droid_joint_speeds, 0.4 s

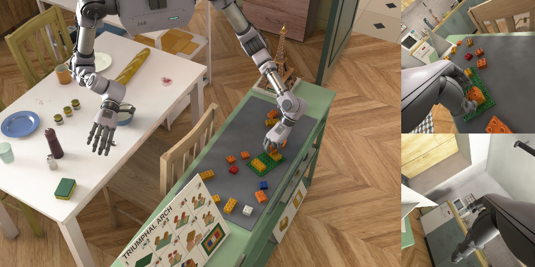R joints -17 17 138 152 53 -161, 454 -291 1194, 54 -45 -71, 79 -1 61, 96, tips 15 -12 123, 26 105 124, 5 106 125, -16 106 122, -40 102 103. L joints -3 30 70 73 -67 -93, 333 409 855, 0 0 -100, -40 92 0, 34, tips 14 -20 123, 22 -69 125, 5 -69 124, -12 -42 56, -28 -39 51. Torso joints 693. Base. Camera 1556 -209 2356, -67 16 -72, 26 97 -3

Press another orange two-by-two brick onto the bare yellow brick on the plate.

[0.00, 0.01, 0.00, 0.00, 0.00, 0.00, 0.00, 0.000, 0.000, 0.000, 0.000, 0.000, 0.000, 0.000, 0.000, 0.000, 0.000, 0.000, 0.000, 0.000, 0.000, 0.000, -0.20, -0.12, 0.48, -0.24, -0.02, 0.31, 0.50, 0.001, 0.003, 0.002, 0.001, -0.009, 0.000, 0.000, -0.011, 0.001, 0.000, 0.004, 0.016, 0.000, 0.002, 0.014, 0.000, 0.000, 0.000, 0.000]
